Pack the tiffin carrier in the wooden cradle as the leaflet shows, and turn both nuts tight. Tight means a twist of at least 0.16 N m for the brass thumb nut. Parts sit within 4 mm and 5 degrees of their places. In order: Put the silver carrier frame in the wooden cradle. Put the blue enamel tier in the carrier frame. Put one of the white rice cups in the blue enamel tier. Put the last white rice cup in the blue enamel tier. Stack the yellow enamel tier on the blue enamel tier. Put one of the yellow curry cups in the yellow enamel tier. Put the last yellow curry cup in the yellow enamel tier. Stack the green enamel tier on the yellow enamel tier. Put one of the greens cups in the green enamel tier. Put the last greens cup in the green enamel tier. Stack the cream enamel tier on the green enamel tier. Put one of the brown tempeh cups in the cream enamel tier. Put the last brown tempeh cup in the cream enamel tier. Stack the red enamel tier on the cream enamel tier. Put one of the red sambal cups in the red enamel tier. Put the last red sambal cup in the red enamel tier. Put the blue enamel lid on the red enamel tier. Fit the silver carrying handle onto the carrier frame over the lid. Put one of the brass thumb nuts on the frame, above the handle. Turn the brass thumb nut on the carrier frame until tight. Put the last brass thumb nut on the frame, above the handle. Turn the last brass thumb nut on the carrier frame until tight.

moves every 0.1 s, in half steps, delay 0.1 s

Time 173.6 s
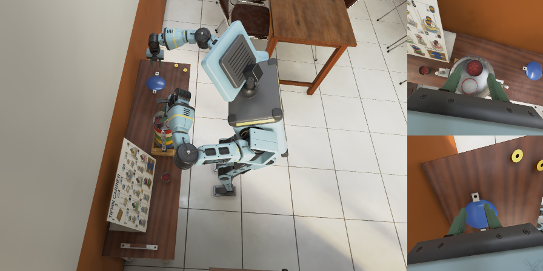C561 R451873588500600500600500497040e525798579 L479822457455589502504500600057e504779378

L553530424501500493510e524512424
L528544408500500491500
L510550405500500491500
L501552405500500491500
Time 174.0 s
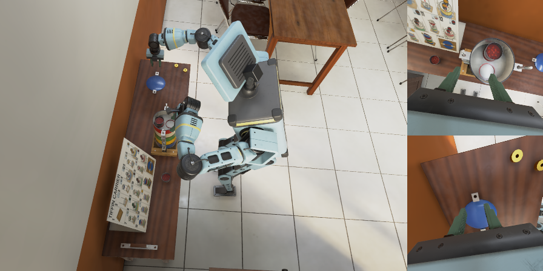C561 R451873588500600500600500497040e525798579 L486829441460591502504500600067e511783360

L498554407499500494500
L495554406499500494500
L491558411501500493500
L487562413501500493500e559526441
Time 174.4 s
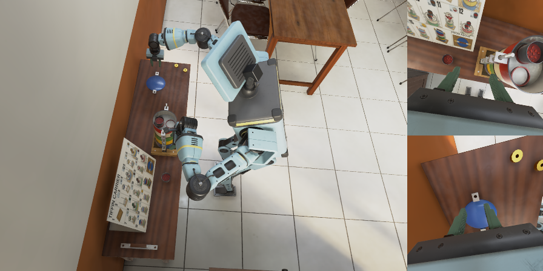C561 R451873588500600500600500497040e525798579 L485842418465594502504500600067e523792342

L483566418499500494500e555522451
L478570425500500496500
L478580432499500494500
L479588443499500494500
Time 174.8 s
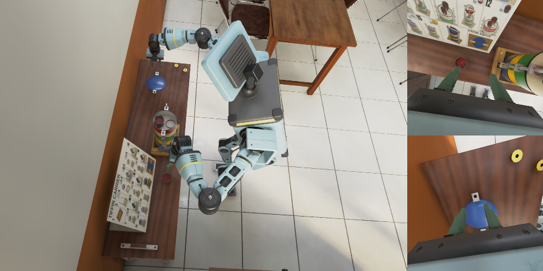C561 R451873588500600500600500497040e525798579 L480858401470595501504500600067e534797333

L484592459500500496500
L491594473500500496500
L496580484500500496500
L498558492
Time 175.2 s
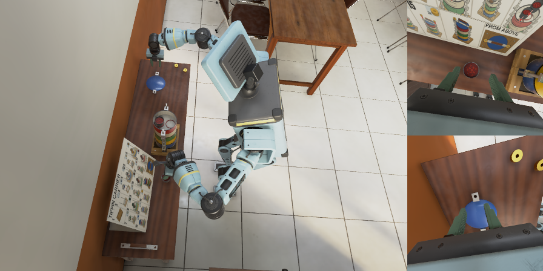C561 R451873588500600500600500497040e525798579 L478876395473596501504500600067e535804332

L499532498499500498500e492506507
L500514500
hold
hold
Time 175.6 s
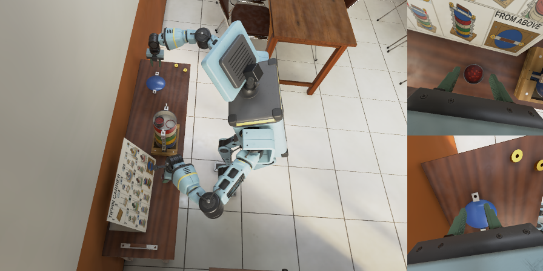C561 R451873588500600500600500497040e525798579 L477882394474597501504500600067e534805333

hold
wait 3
L502518499
L502536499
L502542499
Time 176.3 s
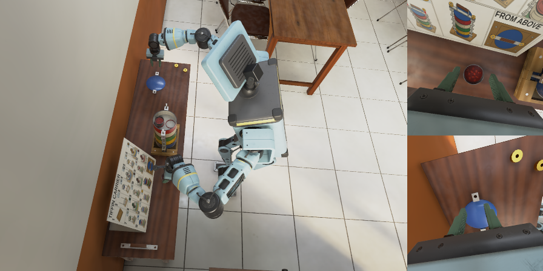C561 R451873588500600500600500497040e525798579 L478885394475597501504500600067e534807334

L500532500501500502500
L500518500
hold
hold
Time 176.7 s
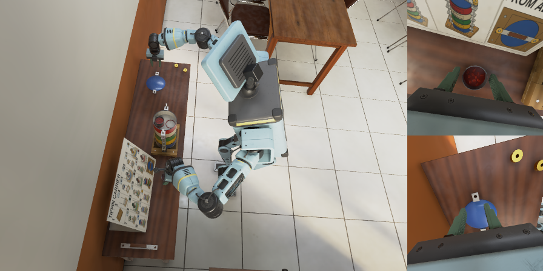C561 R451873588500600500600500497040e525798579 L478890394474597501504500600067e534809334

hold
L502500499500500500479
hold
L500500500
hold
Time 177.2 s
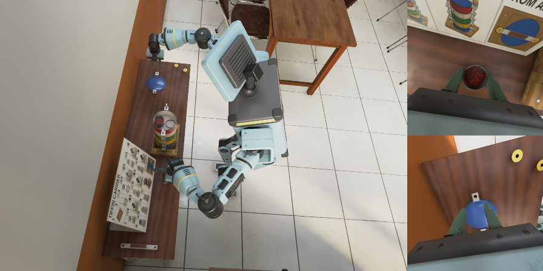C561 R451873588500600500600500497040e525798579 L478890394474597501504500600050e534809334

hold
hold
L500492500
L500478500
L501462502
